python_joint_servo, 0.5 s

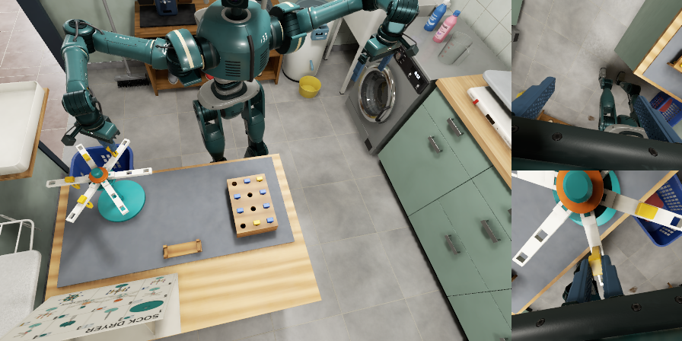R joints 72 126 -69 115 -78 91 39, 187 -555 277, 0 0 -100, -74 -67 0, 15. L joints 139 53 -110 92 120 -109 39, 414 302 463, 0 0 -100, 0 -100 0, 110. Torso joints 480. Base. Camera 847 -429 1070, -39 29 -87, 49 87 7
right.servo_j([1.257, 2.200, -1.202, 2.010, -1.353, 1.591, 0.687])
right.gripper.move(0.015)
left.servo_j([2.427, 0.927, -1.914, 1.614, 2.089, -1.906, 0.686])
left.gripper.move(0.110)
torso.move(0.480)
base.move(0.000, 0.000, 0.000)

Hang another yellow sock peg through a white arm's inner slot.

right.servo_j([1.246, 2.201, -1.317, 2.040, -1.407, 1.468, 0.695])
right.gripper.move(0.025)
